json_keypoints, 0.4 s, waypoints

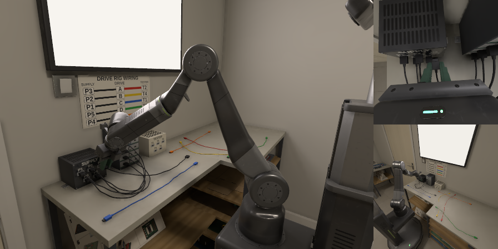R 649 201 73, 50 1 -86, 1 -100 0, 19. Base. Camera -85 652 459, 56 -79 -25, -81 -59 2
{"arm": {"points": [588.2, 199.9, 176.8, 648.4, 220.1, 73.1, 648.8, 181.2, 73.1]}, "base": [0.0, 0.0, 0.000]}

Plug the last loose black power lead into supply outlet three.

{"arm": {"points": [597.2, 200.6, 176.8, 657.5, 211.4, 73.1, 657.7, 191.4, 73.1]}, "base": [0.1, 0.0, 0.000]}
